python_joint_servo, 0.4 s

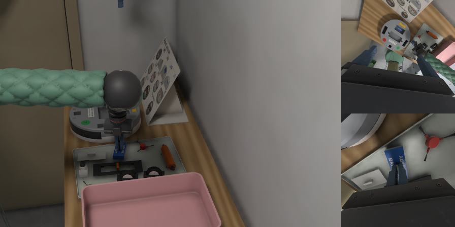R joints 94 38 -125 111 80 -58 18, 676 -154 819, 0 0 -100, 84 -55 0, 5. L joints 114 32 -94 92 110 -98 61, 795 85 1348, 0 0 -100, 0 -100 0, 110. Torso joints 742. Camera 51 -1668 1921, 43 75 -50, 87 -50 0
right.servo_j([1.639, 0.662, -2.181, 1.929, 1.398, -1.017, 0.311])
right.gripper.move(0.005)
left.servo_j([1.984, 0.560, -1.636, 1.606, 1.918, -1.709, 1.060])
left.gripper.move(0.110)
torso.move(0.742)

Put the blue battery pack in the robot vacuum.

right.servo_j([1.650, 0.668, -2.175, 1.939, 1.407, -1.027, 0.309])
right.gripper.move(0.000)
